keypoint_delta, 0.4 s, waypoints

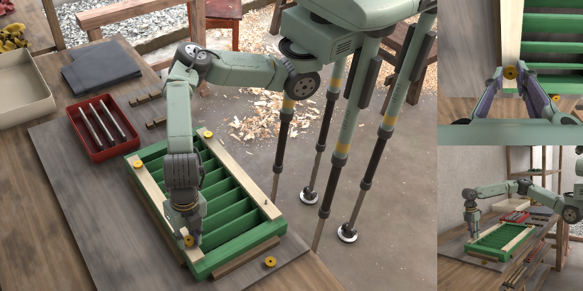R -78 879 565, 0 100 0, 84 0 54, 25. Base. Camera 981, 0 71 71, 100 0 0

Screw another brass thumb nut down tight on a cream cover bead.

R500501500503500481497500519 B500500500
